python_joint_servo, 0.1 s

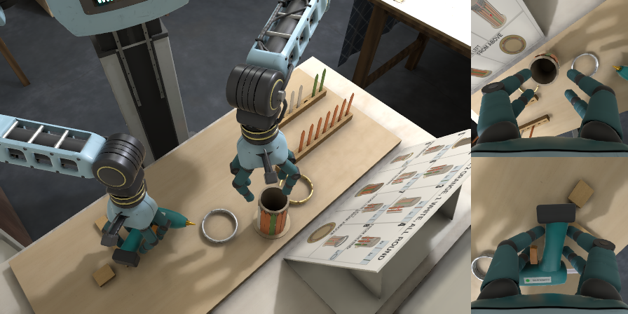R joints 73 34 -87 88 -114 85 6, 532 -167 70, 13 -13 -98, -64 -77 2, 29, tips 19 -15 131, 19 31 131, -19 27 131, -19 -34 131. L joints 96 20 -103 74 89 -77 127, 582 86 161, 17 2 -99, -30 -95 -7, 51, tips 19 33 131, 19 -34 131, -19 -34 131, -19 34 131. Torso joints 751. Base. Camera 893 -107 777, -52 23 -82, 43 90 -3
right.servo_j([1.278, 0.596, -1.518, 1.540, -1.995, 1.489, 0.097])
right.gripper.move(0.029)
right.move_thumb(0.019, -0.015, 0.131)
right.move_index(0.019, 0.031, 0.131)
right.move_middle(-0.019, 0.027, 0.131)
right.move_ring(-0.019, -0.034, 0.131)
left.servo_j([1.676, 0.349, -1.792, 1.293, 1.562, -1.339, 2.210])
left.gripper.move(0.051)
left.move_thumb(0.019, 0.033, 0.131)
left.move_index(0.019, -0.034, 0.131)
left.move_middle(-0.019, -0.034, 0.131)
left.move_ring(-0.019, 0.034, 0.131)
torso.move(0.751)
base.move(0.000, 0.000, 0.000)

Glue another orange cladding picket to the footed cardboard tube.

right.servo_j([1.280, 0.596, -1.516, 1.540, -1.993, 1.490, 0.096])
right.gripper.move(0.014)
right.move_thumb(0.019, -0.010, 0.129)
right.move_index(0.019, 0.024, 0.130)
right.move_middle(-0.019, 0.021, 0.130)
right.move_ring(-0.019, -0.028, 0.131)
left.servo_j([1.735, 0.405, -1.860, 1.616, 1.353, -1.265, 2.491])
left.gripper.move(0.035)
left.move_thumb(0.019, 0.026, 0.131)
left.move_index(0.019, -0.027, 0.131)
left.move_middle(-0.019, -0.026, 0.131)
left.move_ring(-0.019, 0.026, 0.131)
